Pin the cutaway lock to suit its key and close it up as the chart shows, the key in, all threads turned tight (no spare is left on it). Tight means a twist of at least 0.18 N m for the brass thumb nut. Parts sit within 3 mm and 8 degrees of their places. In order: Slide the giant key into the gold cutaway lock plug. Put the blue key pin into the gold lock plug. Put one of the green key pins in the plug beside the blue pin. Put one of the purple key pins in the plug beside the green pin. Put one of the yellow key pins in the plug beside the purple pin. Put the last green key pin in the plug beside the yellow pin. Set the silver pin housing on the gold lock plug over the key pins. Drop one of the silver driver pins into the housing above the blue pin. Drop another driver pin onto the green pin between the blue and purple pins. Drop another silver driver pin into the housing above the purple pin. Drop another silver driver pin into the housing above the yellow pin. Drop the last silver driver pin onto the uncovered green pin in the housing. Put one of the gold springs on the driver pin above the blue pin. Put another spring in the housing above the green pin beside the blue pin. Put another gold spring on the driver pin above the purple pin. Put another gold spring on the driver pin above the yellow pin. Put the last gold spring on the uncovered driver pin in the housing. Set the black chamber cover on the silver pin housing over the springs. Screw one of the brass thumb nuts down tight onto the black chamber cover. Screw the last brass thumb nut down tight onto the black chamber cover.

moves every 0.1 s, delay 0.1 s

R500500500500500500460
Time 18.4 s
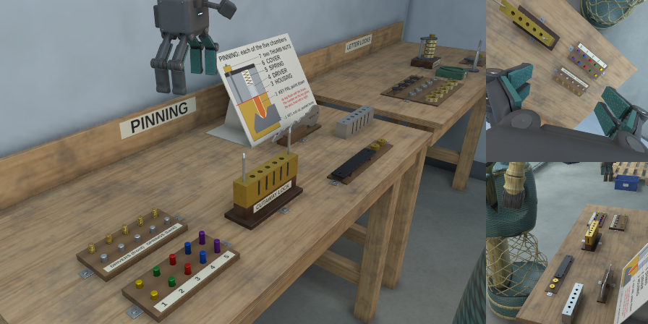C527 R474557434499600500466500406112e571466371

R503502506500499500460e499500501
R509504515500496500460e500500506
R515508526500493500460
R521512537500491500465
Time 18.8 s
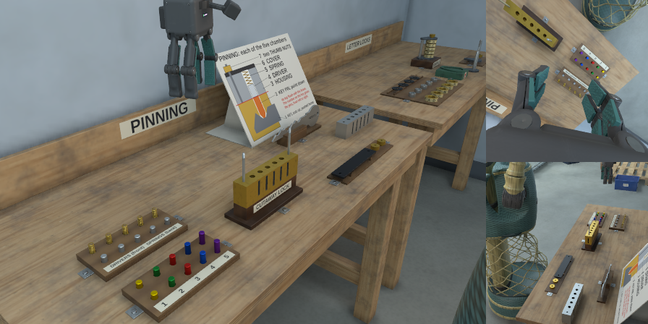C527 R476558439499600500470500405072e571466372

R525514544500490500500
R525514545500490500500
R525513544500490500500
R525513543501489500500
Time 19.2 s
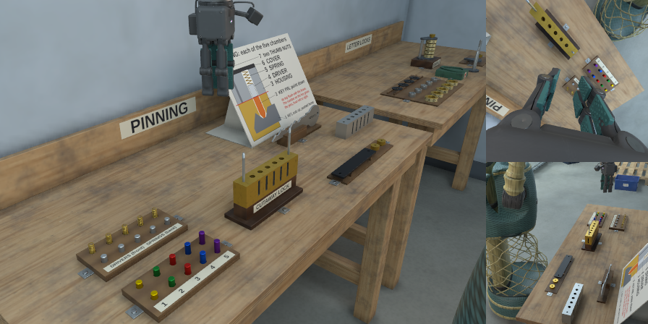C527 R486565458499600499484499401036e576466388

R525513544501489500500
R525513544501490500500e511505534
R525513544501490499500
R524513544501489499500
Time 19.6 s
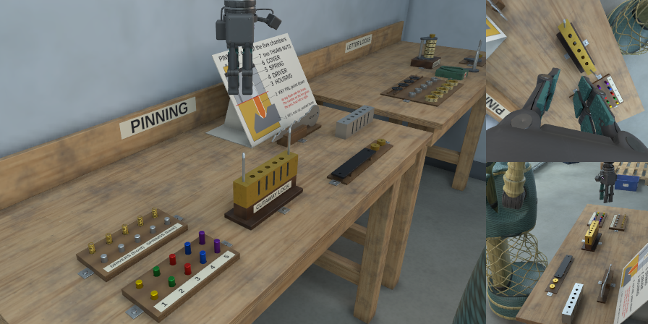C527 R497571478499600499500499400036e582467405

R524513544500489500500
R525514544500490500500
R525513544501490500500
R525512543501489500500
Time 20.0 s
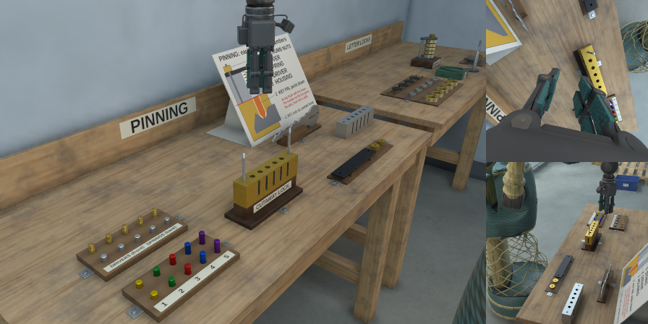C527 R508577498500600499517499401036e589471422

R525513543501489500500
R525514544501490500500e503512524
R524514544501490500500e487509514
R523512543501490500500e488510515
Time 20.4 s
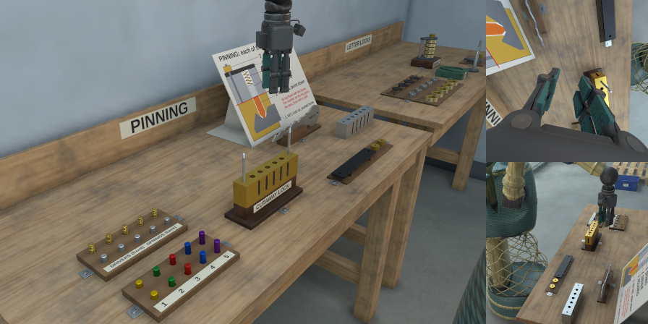C527 R519584518499600499533499405036e594477436

R523512542501490500500e491512519
R525514544501489500500e495514523
R524515544501489499500e504517528
R524515543501490499500e511521532
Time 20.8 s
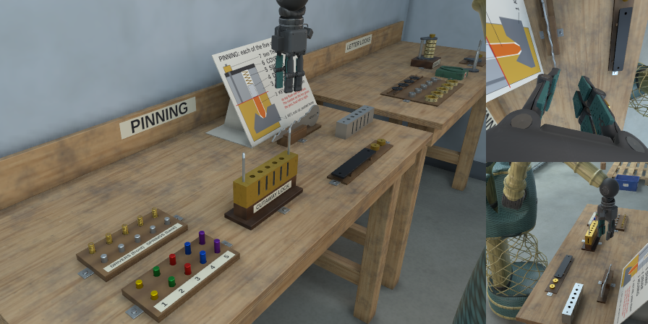C527 R530590538500600499548500412036e591482444

R525515543501490500500e514523532
R525515543501489500500e514524532
R524515543501489500500e513525532
R523516543500490500500
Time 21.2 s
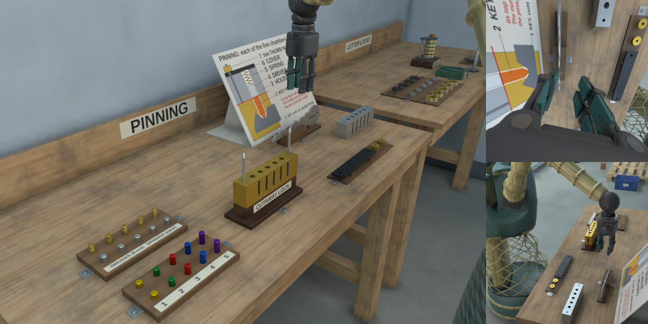C527 R540597557500600500561500421036e596493459

R523518542500490500500
R523519542501490500500
R521520538501490500500
R518520531501492500500
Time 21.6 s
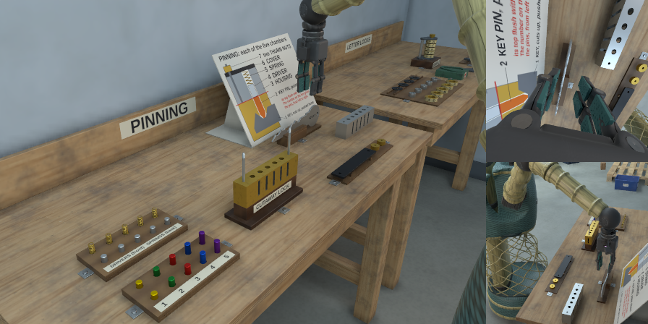C527 R549604574500600499572499430036e601506474

R511518519501495500500
R504515506
R499507497
R497498493
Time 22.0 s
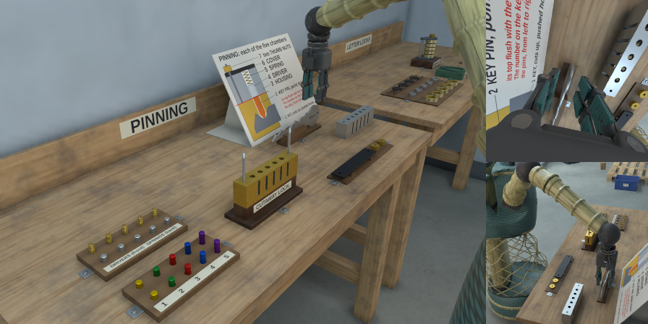C527 R555616586500600499577499437036e603515480

hold
hold
R496495492501500500489
R496502491
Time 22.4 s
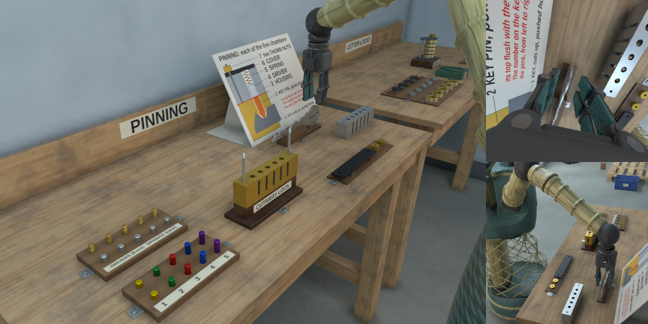C527 R556615585500600499577500436036e603510477

R496510491501500499500
R497518494
R498522497500500500500
R500523500
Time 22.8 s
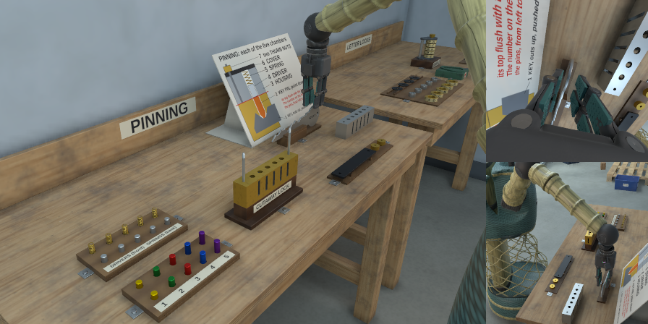C527 R554619582501600501577500436025e602510477

R501521503
R501517504
R501513503
hold
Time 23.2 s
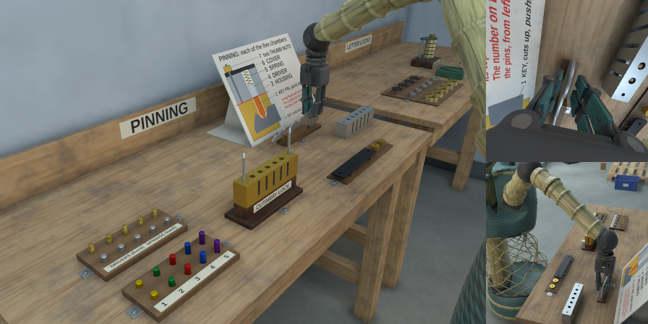C527 R554626582501600501577500436025e602516481

hold
hold
hold
hold
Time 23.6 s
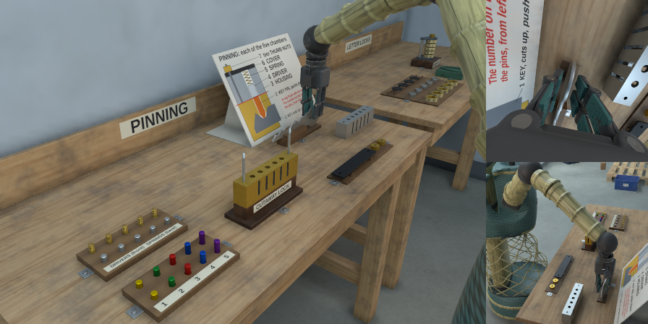C527 R554628583500600500577500436025e602518483

R500499499500500500474
hold
R499498497
hold
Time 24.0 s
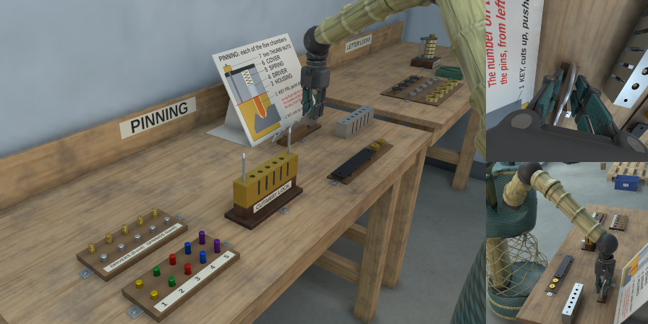C527 R555628583500600500577500436025e602518483

hold
hold
hold
hold
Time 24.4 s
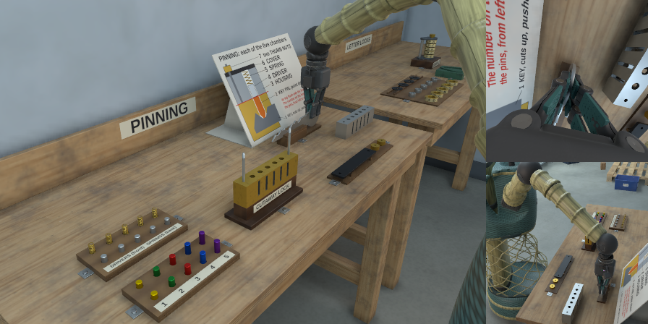C527 R555628583500600500577500436004e602516481

R499496497
R499489497
R499479496
R500467492
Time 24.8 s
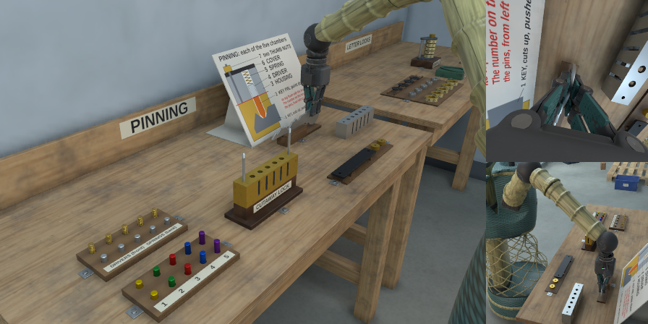C527 R555625583500600500577500436005e602514480

R502459485
R506465473e497483486
R509477462e483477478
R509492455e476479478
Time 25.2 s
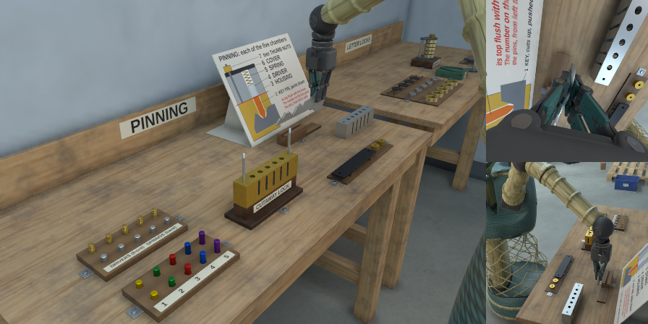C527 R558611575500600501577501436005e603503471

R511504453e473485482
R512512454e474492487
R512518457e478497492
R513521460e485498495
